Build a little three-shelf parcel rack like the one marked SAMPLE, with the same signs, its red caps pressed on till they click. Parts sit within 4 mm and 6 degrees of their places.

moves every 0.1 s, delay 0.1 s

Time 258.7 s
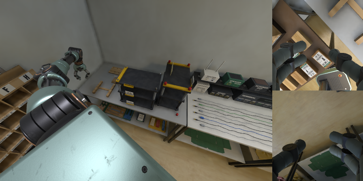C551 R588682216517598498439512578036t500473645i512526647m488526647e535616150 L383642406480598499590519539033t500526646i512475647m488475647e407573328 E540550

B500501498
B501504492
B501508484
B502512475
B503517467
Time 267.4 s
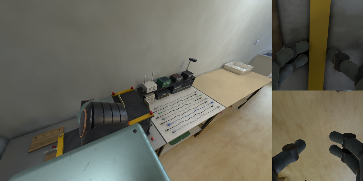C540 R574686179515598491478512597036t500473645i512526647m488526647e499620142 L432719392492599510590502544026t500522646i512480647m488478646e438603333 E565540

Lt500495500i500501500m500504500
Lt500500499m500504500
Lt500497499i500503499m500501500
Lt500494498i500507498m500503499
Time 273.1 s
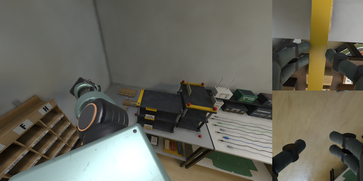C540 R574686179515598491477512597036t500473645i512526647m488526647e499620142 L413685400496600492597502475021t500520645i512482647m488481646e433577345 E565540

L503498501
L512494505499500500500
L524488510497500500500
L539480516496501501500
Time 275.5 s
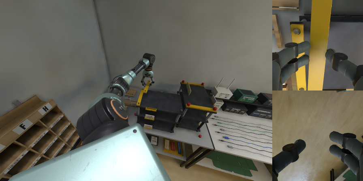C541 R574686179515598491478512597036t500473645i512526647m488526647e498620141 L532625415503600499597497475021t500520645i512482647m488481646e483589356 E565540

L561503475504499498500
L560504472504499498500
L559503470504499499500
L558504467504499500500
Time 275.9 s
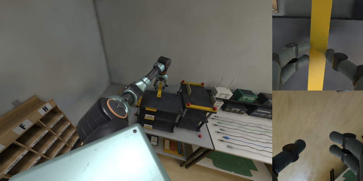C541 R573686179515598491478512597036t500473645i512526647m488526647e498620141 L558627405506600505597496476021t500520645i512482647m488481646e503596349 E565540

L556504465504499501500
L552507463504499502500
L547508463503499503500
L537508469502499503500
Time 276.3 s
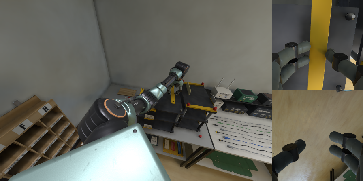C541 R573686179515598491478512597036t500473645i512526647m488526647e498620142 L581630391503599510597499477021t500520645i512482647m488481646e522598337 E565540

L524505479502499502500
L511502489
L502500496
hold
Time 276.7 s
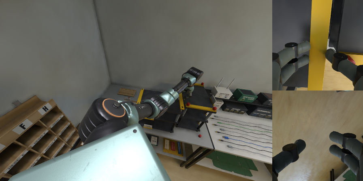C540 R573686179515599491477512597036t500473645i512526647m488526647e497620142 L590632384500599513598503478021t500520645i512482647m488481646e528598333 E565540

hold
hold
hold
L499499499
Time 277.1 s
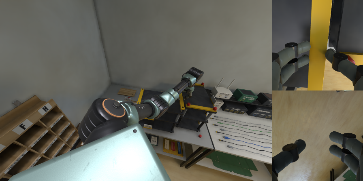C541 R573686179515598491477512597036t500473645i512526647m488526647e498620141 L590632384500599512598502478021t500520645i512482647m488481646e528598332 E565540

L498499500
hold
hold
hold
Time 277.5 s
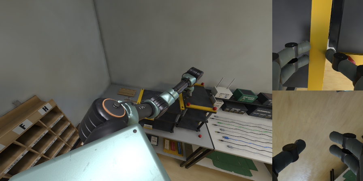C541 R573686179515599491478512597036t500473645i512526647m488526647e498620142 L590632384500599512598502478021t500520645i512482647m488481646e528598332 E565540

L498502498500499500500
L497505497500498500500
L498507497
L499508498
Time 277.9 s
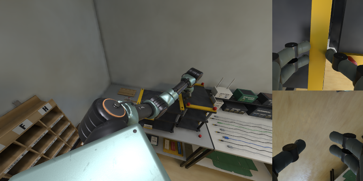C541 R573686179515599491477512597036t500473645i512526647m488526647e498620142 L589634383500599512598503480021t500520645i512482647m488481646e527599332 E565540

L499510499
L499512499
L499513499
L499512499
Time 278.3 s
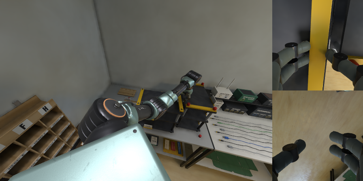C541 R573686179515599491478512597036t500473645i512526647m488526647e498620142 L590639383500599512598502480021t500520645i512482647m488481646e526601331 E565540

L499506499
L499501499
hold
hold
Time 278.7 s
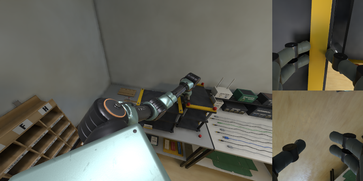C540 R573686179515599491477512597036t500473645i512526647m488526647e498620142 L590641383500599512598502480022t500520645i512482647m488481646e526601331 E565540

Lt500495499i500504499m500503499
Lt500501500i500501500m500501500
Lt500502500i500498500m500498500
Lt500503500i500497500m500497500
Lt500503500i500496500m500495500
Lt500503500i500496500
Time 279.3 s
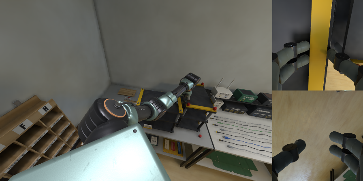C541 R573686179515599491478512597036t500473645i512526647m488526647e498620142 L590642383500599512598502480027t500523646i512479647m488480645e526601331 E565540

Lm500495501
Lm500495501
Lm500495501
Lm500495501
hold
Lm500496501
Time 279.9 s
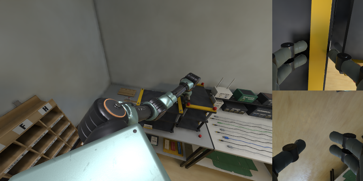C540 R573686179515599491478512597036t500473645i512526647m488526647e498620142 L590642383500599512598503480033t500525646i512476647m488475646e526601331 E565540

L499493500
L499482500
L500469500501502499500i500499500m500501500
L500461500503505498500t500501500m500503500
L501462501505508497500t500503500i500497500m500501500
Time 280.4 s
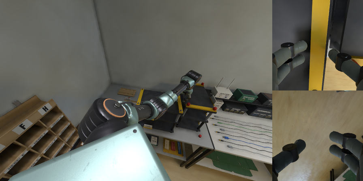C541 R573686179515599491478512597036t500473645i512526647m488526647e498620141 L590633383501599513598502478034t500525646i512476647m488473647e527599332 E565540

L502469502505510497500
L502480502504509498500
Lm500499500
hold
